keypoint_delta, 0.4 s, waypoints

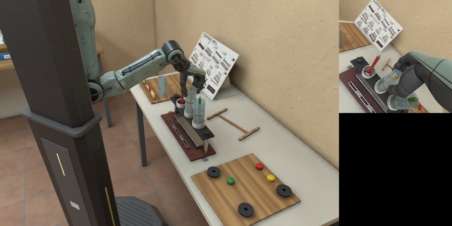R 86 652 1092, 0 100 0, 77 0 64, 43, tips 20 25 148, 31 87 150, 8 87 149, -13 51 67. Base. Camera 898, -1 58 82, 100 2 0

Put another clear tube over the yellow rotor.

R500510500511500509489500491t502521495i499489498m499490497r500500500 B500500500
